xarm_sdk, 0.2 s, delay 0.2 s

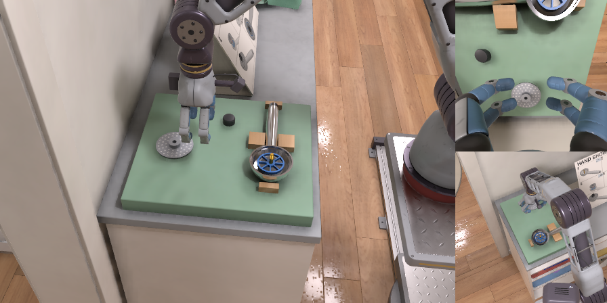R 810 19 107, -1 0 -100, -1 100 0, 47, tips 18 -31 131, 18 31 131, -18 31 131, -18 -31 131. Camera 686 746 785, 6 -70 -71, -99 -10 2
arm.set_servo_cartesian([809.5, 19.0, 106.7, -179.9, -0.7, -179.5])
arm.set_gripper_position(314)
arm.move_thumb(18.1, -31.5, 130.7)
arm.move_index(18.4, 31.2, 131.0)
arm.move_middle(-18.4, 31.3, 130.6)
arm.move_ring(-18.4, -31.3, 130.7)

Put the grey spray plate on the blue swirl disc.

arm.set_servo_cartesian([866.4, 4.9, 77.0, -179.8, -0.3, -179.5])
arm.set_gripper_position(318)
arm.move_index(18.4, 30.7, 131.0)
arm.move_middle(-18.4, 30.9, 130.6)
arm.move_ring(-18.4, -31.1, 130.7)
